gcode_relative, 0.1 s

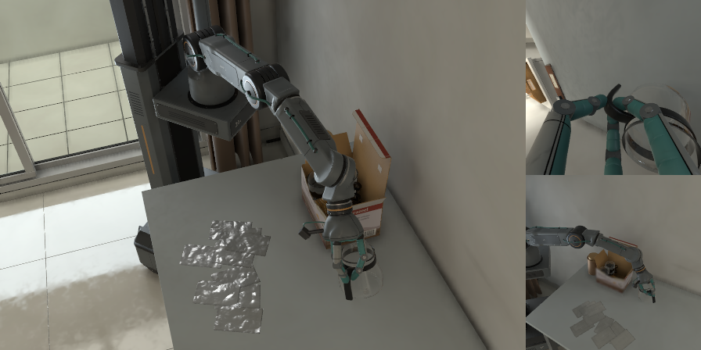R 746 -481 123, 37 -46 -80, 6 88 -48, 7, tips 0 -18 145, 7 4 146, -7 4 146. Camera 1055 -1321 1323, -38 61 -70, 87 48 -5

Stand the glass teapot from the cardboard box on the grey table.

G91 G1 X1.9 Y0.6 Z-4.1 A0.0 B0.0 C0.0 S8.1
